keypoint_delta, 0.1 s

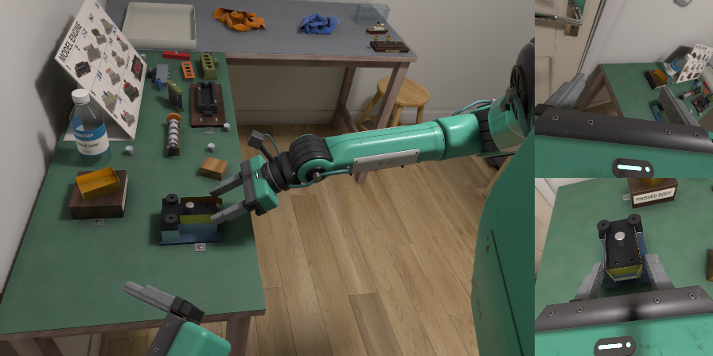R -41 590 533, -82 56 -12, -15 0 99, 61. L -119 395 159, -77 40 50, 38 -35 86, 110. Base. Camera 1379, 7 69 72, 99 -10 0

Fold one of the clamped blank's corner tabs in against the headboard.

R504502501 L500500500500500500500500500 B500500500
